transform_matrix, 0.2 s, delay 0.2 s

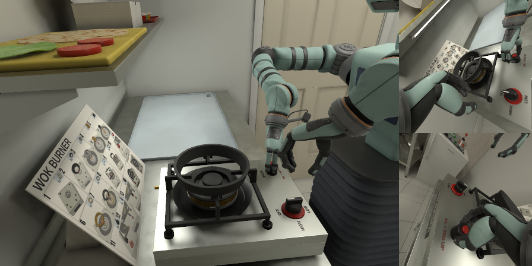R 458 101 108, 0 0 -100, 56 83 -1, 25, tips 12 20 104, 20 58 105, 5 58 105. L 497 311 256, 0 0 -100, -82 57 0, 22, tips 13 -22 104, 20 -56 105, 5 -56 105. Base. Camera 721 668 537, -8 -88 -47, -99 12 -4
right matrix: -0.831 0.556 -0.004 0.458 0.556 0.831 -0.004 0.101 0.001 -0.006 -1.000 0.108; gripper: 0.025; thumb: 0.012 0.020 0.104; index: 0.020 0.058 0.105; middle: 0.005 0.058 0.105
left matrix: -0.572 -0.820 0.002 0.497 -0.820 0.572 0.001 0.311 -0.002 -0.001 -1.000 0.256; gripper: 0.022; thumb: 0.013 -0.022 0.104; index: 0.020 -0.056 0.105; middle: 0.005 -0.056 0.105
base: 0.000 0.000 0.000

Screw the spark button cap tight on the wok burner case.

right matrix: -0.090 0.996 -0.007 0.458 0.996 0.090 -0.002 0.102 -0.002 -0.007 -1.000 0.108; gripper: 0.010; thumb: 0.014 0.032 0.101; index: 0.019 0.051 0.103; middle: 0.005 0.051 0.103
left matrix: -0.572 -0.821 0.003 0.497 -0.821 0.572 0.001 0.310 -0.003 -0.002 -1.000 0.256; gripper: 0.021; thumb: 0.013 -0.023 0.104; middle: 0.005 -0.057 0.105
